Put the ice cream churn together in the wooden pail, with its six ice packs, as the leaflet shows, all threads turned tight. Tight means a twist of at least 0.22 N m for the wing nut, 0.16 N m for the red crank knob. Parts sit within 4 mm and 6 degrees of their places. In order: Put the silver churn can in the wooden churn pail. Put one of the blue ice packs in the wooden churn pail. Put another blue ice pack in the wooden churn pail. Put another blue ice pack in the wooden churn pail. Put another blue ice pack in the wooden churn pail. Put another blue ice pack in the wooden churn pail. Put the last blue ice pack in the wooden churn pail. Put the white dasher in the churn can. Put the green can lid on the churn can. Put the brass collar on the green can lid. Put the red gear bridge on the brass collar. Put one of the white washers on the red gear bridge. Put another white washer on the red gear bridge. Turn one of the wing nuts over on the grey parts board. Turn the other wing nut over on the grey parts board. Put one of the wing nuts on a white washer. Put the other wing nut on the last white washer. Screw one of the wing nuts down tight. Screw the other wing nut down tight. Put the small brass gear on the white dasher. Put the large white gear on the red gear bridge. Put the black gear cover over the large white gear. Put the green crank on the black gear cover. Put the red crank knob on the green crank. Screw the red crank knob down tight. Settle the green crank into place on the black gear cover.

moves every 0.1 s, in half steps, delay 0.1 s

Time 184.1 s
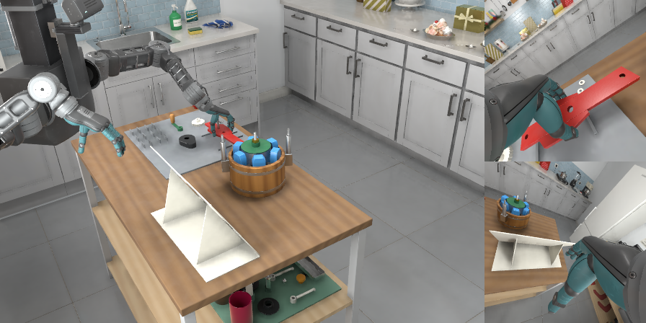C531 R388657544500600501600501494096t515488623i521606624m504606625r487607622e289653523 L462736718502600496415500448068t516494624i521413625m504409625r487408621e392667783

Lt499469496r501505500
hold
B501499501
B505496507
B512489517
B519479530
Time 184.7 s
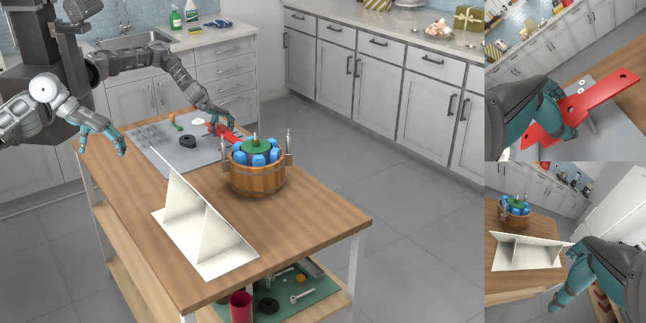C531 R391657544499600501600501496096t515488623i521606624m504606625r487607622e294653520 L462736719502600496416500446068t515494624i521414625m504409625r488408621e391667782

B526470542
B532464551
B536457558
B537451564
B536447567
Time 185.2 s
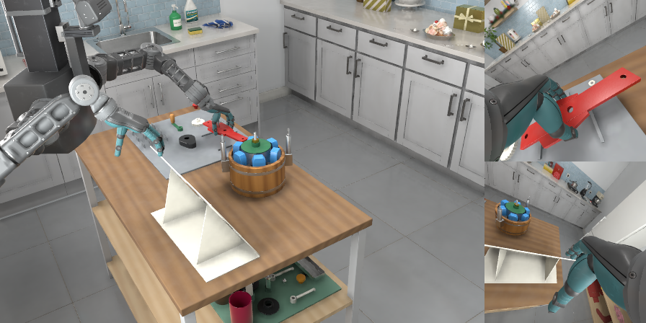C531 R424657539499600501599501514096t515488623i521606624m504606625r487607622e337653495 L463735723503600497427500432068t515494624i521414625m504409625r488408621e380667771

B533445567
L501498502 B529446564
B524450559
B519455552
B514462544
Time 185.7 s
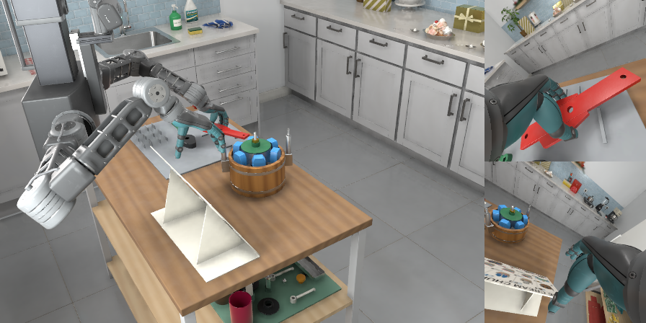C531 R463657536499600500593501537096t515488623i521606624m504606625r487607622e386653473 L457736724504600497445500416068t515494624i521414625m504409625r488408621e364667752

B509471533
B505482520
B502493508
hold
hold
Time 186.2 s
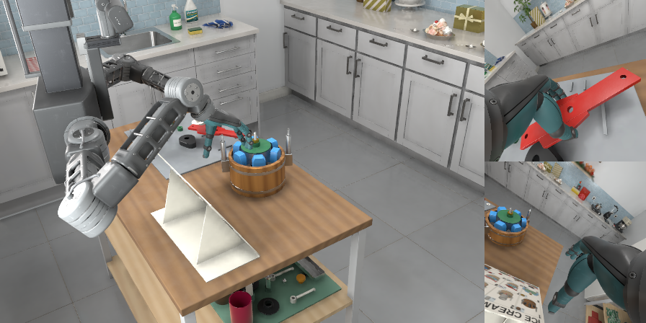C531 R476657536499600500589501545096t515488623i521606624m504606625r487607622e400653468 L452736723504600498453500412068t515494624i521414625m504409625r488408621e359667745

hold
hold
hold
hold
L504484493500508500500
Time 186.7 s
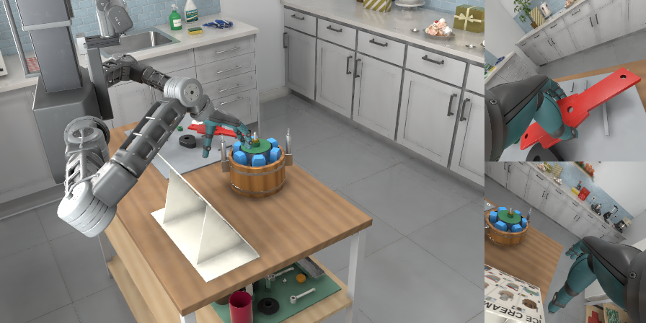C531 R475657537499600500589500545096t515488623i521606624m504606625r487607622e400653468 L452736724504600498453500412068t515494624i521414625m504409625r488408621e359667745

L511468482500518500500
L517454472500526500500
L519446465501532502500
L523444464501536502500
L524448462500538500500
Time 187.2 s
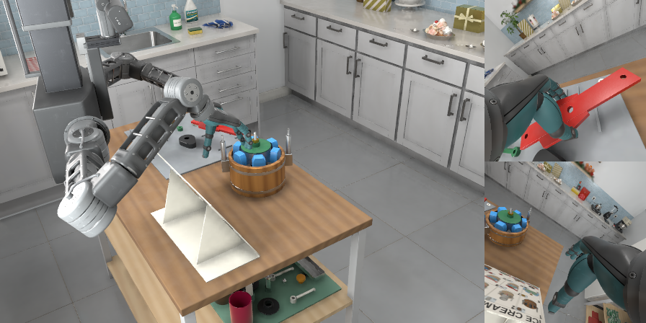C531 R475657537499600500589501545096t515488623i521606624m504606625r487607622e400653468 L456726717503600497435500424068t515494624i521414625m504409625r488408621e360664745

L524452462500538500500
L522454462500538500500
L523458464500538500500
L523462464500538500500e510482499
L523466464500538500500
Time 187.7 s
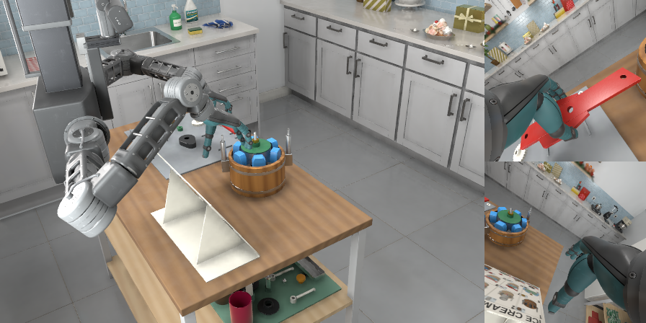C531 R475657537499600500589501545096t515488623i521606624m504606625r487607622e400653468 L462714707501600497412499452068t515494624i521414625m504409625r488408621e362660744

L523466464500538500500
L521468465500538500500
L521470465500538500500
L522472467500538500500
L522474467500536500500
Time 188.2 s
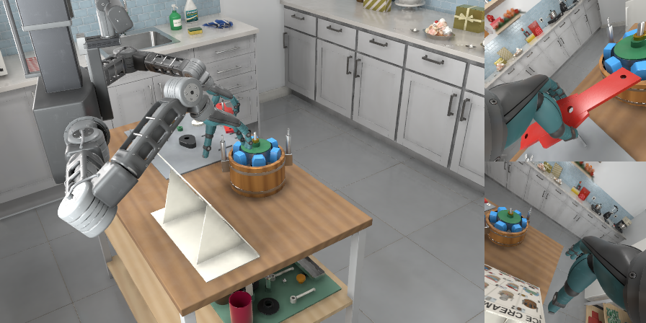C531 R475657537499600500589501545096t515488623i521606624m504606625r487607622e400653468 L468707698499600497401499484068t515494624i521414625m504409625r488408621e366659744

L521474465500536500500
L522476467502538499500
L522478467502538499500
L521478465499538498500e528494490
L521480465499538498500e530494489
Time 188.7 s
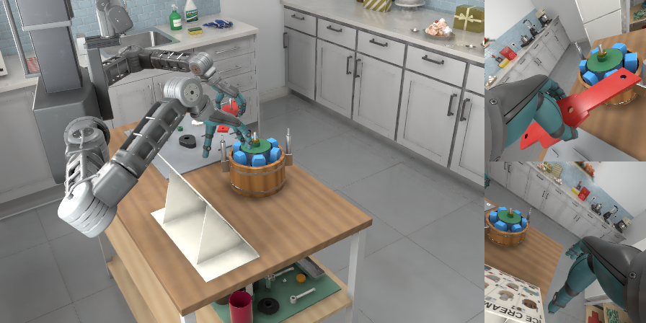C531 R475657537499600500589501545096t515488623i521606624m504606625r487607622e400653468 L474700687498600499403499523068t515494624i521414625m504409625r488408621e374657740

L523480464500538500500t501468496e535496486
L522482462500536500500e539500482
L522482462500536500500e540500480
L522482462500538500500e541500478
L524482460499538498500e545500474
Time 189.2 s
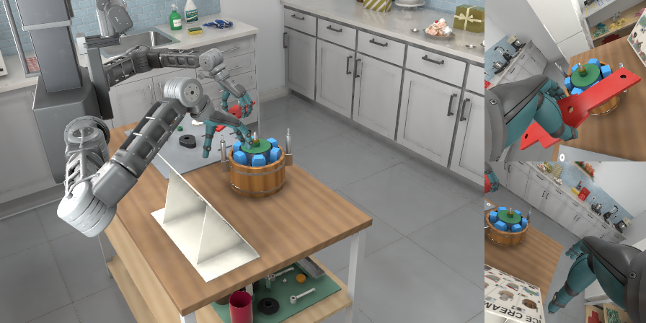C531 R475657537499600500589501545096t515488623i521606624m504606625r487607622e400653468 L480696677498600500417499556068t515494624i521414625m504409625r488408621e385657735

L526484459501538498500e547502470
L527486457502538499500e550500465
L528486454500536500500
L528486452500536500500
L529488450501538498500
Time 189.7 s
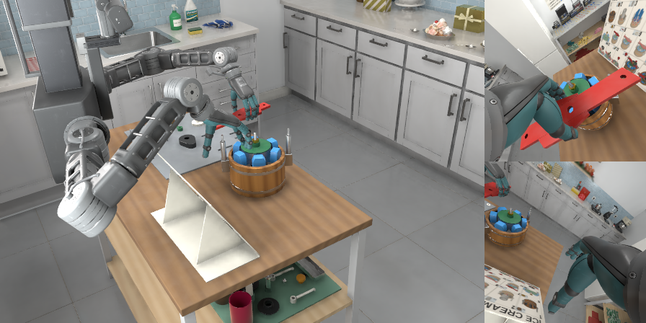C531 R475657537499600500589501545096t515488623i521606624m504606625r487607622e400653468 L487692665499600500442499581068t515494624i521414625m504409625r488408621e399658724

L530490447501538498500
L534492444500538500500
L536494444500536500500
L535498442499534498500
L532504447501532498500
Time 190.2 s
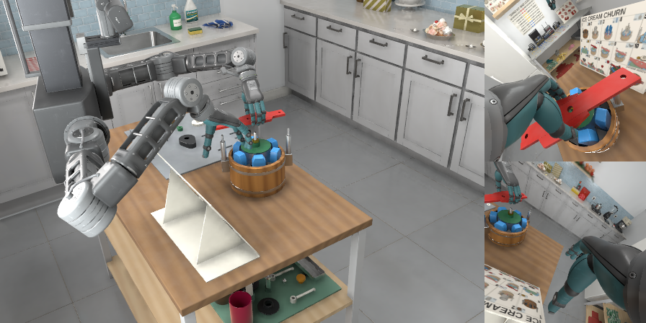C531 R475657537499600500589501545096t515488623i521606624m504606625r487607622e400653468 L496691650499600501474499597068t515494624i521414625m504409625r488408621e414658705

L522514462502524499500e530494437
L513520480500514500500e517498464
L505516494499506498500
hold
hold
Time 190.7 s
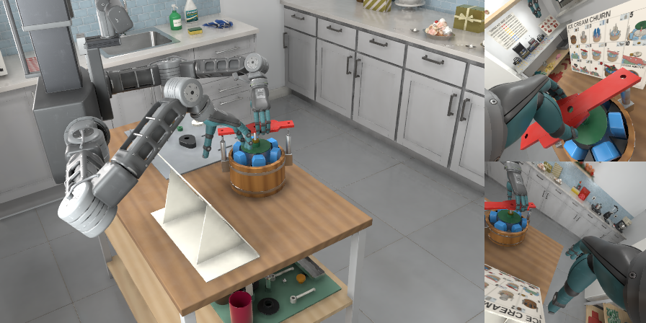C531 R475657537499600500589501545096t515488623i521606624m504606625r487607622e400653468 L500695643500600501490499600068t515494624i521414625m504409625r488408621e418658696

hold
hold
hold
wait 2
L500498500501500504500
L500500500502500506500
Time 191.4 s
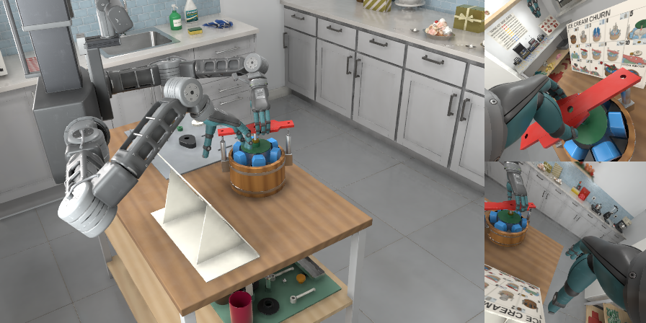C531 R475657537499600500589501545096t515488623i521606624m504606625r487607622e400653468 L500695643499600502490498599068t515494624i521414625m504409625r488408621e418658695

L500506500501500504500
L500512500
L500516500
L500514500
hold
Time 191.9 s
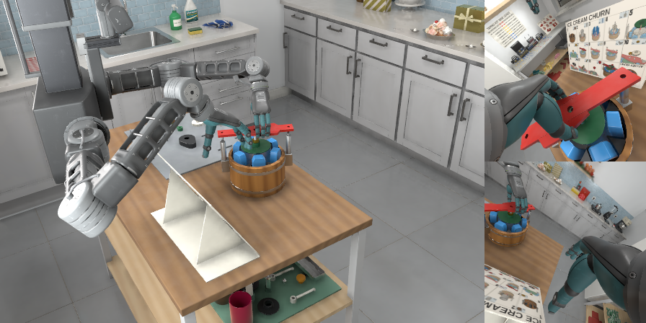C531 R475657537499600500589501545096t515488623i521606624m504606625r487607622e400653468 L500699643498600502490498599068t515494624i521414625m504409625r488408621e418659694

Lt502469495i499517499r500506501
hold
hold
L500504500r501505500
L500510500
L500516500
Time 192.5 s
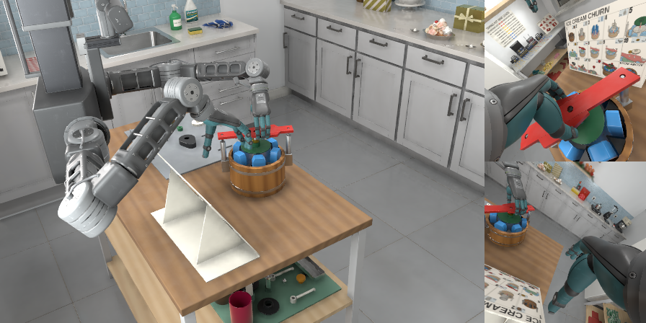C531 R475657537499600500589500545096t515488623i521606624m504606625r487607622e400653468 L500700643498600502490498600068t515494624i521413625m504409625r488408622e418660694

L502516499
L502514499
L500510500
L500506500
hold
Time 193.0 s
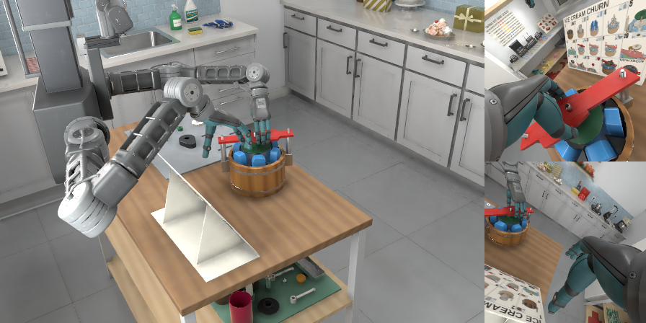C531 R475657537499600500589501545096t515488623i521606624m504606625r487607622e400653468 L500704643498600502490498600068t516494624i521413625m504409625r488408622e418662694

hold
L501500502t500476498i500513500m501508500r500504500
Lt500492500i500504500m500503500r500501500
Lt500501500i500499500m500499500r500499500
Lt500503500i500497500m500497500r500497500
Lt500505500i500495500m500495500r500495500
L500500500t500514499i500490500m500487500r500490500
Lt500511500i500490500m500491500
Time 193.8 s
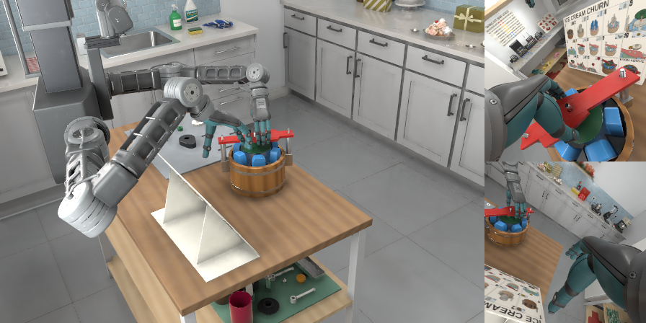C531 R475657537499600500589500545096t515488623i521606624m504606625r487607622e400653468 L500704643498600502490498599082t516501624i521406626m504402626r488402622e418662695

Lt500506500i500494500m500497500r500498500
Lt499499501m500504500
Lr500503500
hold
Lt500499500
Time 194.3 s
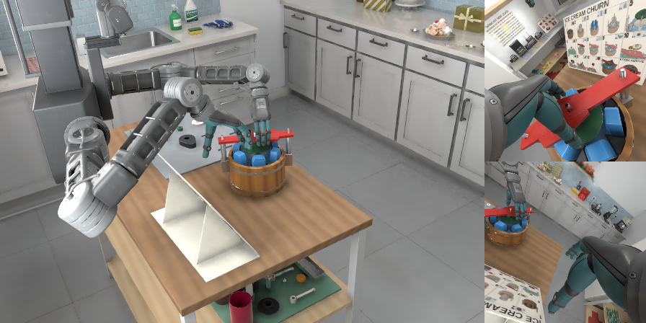C531 R475657537499600500589500545096t515488623i521606624m504606625r487607622e400653468 L500704643498600502490498599091t515506625i521400626m504400626r488400622e418662695

hold
L500498500
L501482502
L501462502
L500440500
L502426499e504458491
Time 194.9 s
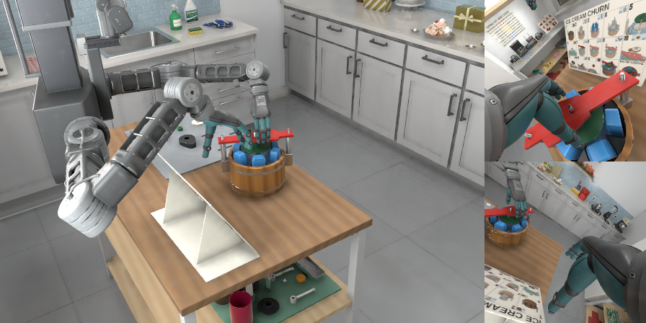C531 R475657537499600500589500545096t515488623i521606624m504606625r487607622e400653468 L500699643498600502490498599091t515506625i521400626m504400626r488400622e418659694

L500436500
L500456500
L500478500
L500492500
hold
